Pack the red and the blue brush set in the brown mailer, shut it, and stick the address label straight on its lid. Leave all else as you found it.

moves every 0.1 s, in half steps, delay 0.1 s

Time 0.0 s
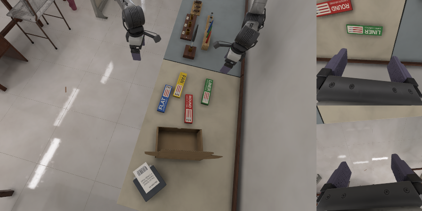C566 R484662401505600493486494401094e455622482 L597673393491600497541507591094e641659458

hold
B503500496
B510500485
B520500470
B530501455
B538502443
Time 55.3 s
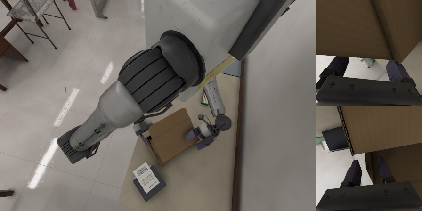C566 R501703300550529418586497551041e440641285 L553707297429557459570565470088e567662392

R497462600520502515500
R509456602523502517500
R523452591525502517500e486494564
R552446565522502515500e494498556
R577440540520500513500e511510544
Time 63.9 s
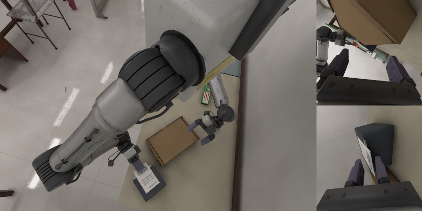C566 R490712266558534426479594528029e436628263 L556700304431557456571541442088e573661403

R500500502500500500472
hold
hold
hold
hold
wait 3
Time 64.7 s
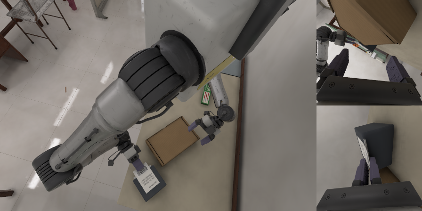C566 R490712266558534426479594527002e436628263 L556700304431557456571541442088e573661403

R500502500
hold
hold
R502488498
R504472496
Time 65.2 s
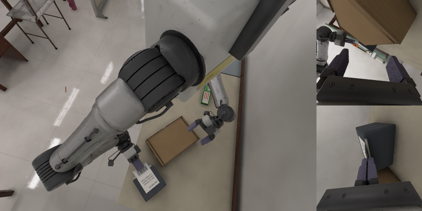C566 R490711266558533425480594527001e436628263 L556700304431557456571541442088e573661403

R506454492
R508444490
R506440492
R506442498 L502500502498502498460
R512452516500494498500 L518496505482516489460
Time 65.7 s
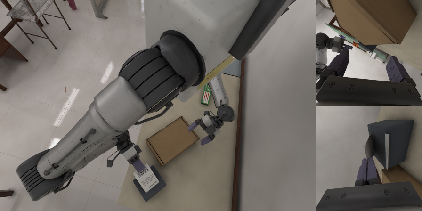C566 R492697264558535426479594528000e432618257 L556700304431557456571541442088e573661403

R519464539500488498500 L536492511463530477460
R532476567498484498500e502514510 L546484515447546467460
R540484585498482498500 L544478515433556460462
R548490587500486498500 L532476511427560454500
R554494586500490500500 L514476506425560452500
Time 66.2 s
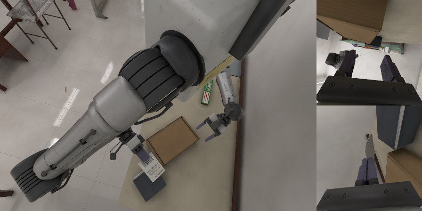C566 R500690279567534433477594525000e432622261 L566696306430556457546490412050e594660408

R560498584500498500500 L492478500425560452500
R564502582500504500500 L474480495425560450500
R568506578500512500500e536574575 L452482489424558448500
R570508572500518500500 L434482486427556450500
R562512560500520500500 L430484484437550456500
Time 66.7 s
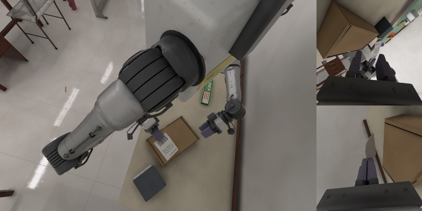C566 R517690301564534431478594525000e441641280 L559691305431557455479425438035e604660406

R547512547500520502500 L436486486451540463500
R527506523500512502500 L460492491471522479500
L486498496
R500500498
hold
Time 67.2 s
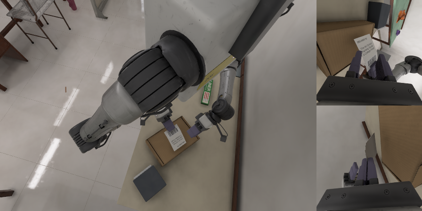C566 R526692309555534424480594528000e446647291 L548688303432558454450418471035e603661402

R500502500
R500516500
R502530498
R502538500 L496504496
R500540502 L490510492
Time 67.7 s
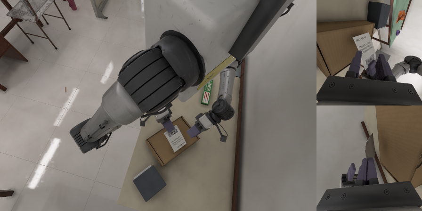C566 R526696309556534424480594528000e448648291 L548689303432558454450418471035e603661402

R494538506 L478518485
R492536508 L469524479
R492532508 L461534471
R494530508e514508506 L457540469
R494526506 L457542469
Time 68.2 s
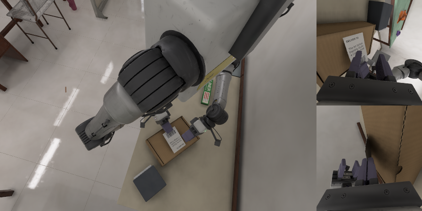C566 R525707311556534424480594528000e451651294 L539697297432557454450418471035e595663395

R496522504 L461540475
R498516504 L473538483
R500508502 L488536492
R500504502 L498530498
L500524500
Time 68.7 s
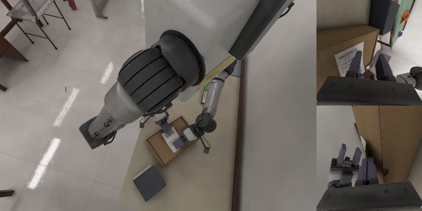C566 R524710311555534424480594528000e452651295 L532706293432557454450418471035e591664390

R500500500
L500504500
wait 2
R500500500500500500510
R500500500500500500509
hold
